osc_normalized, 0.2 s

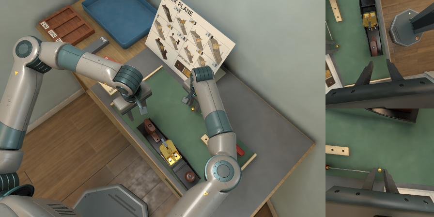R 754 -93 47, 0 -1 -100, 27 96 -1, 30. L 549 62 163, 0 0 -100, -96 29 0, 50. Base. Camera 324 -221 1012, 32 23 -92, 57 -82 0

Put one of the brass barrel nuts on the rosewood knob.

[0.001, 0.000, -0.047, 0.004, -0.003, 0.000, 0.54, 0.000, 0.000, 0.000, 0.000, 0.000, 0.000, 0.22, 0.000, 0.000, 0.000]
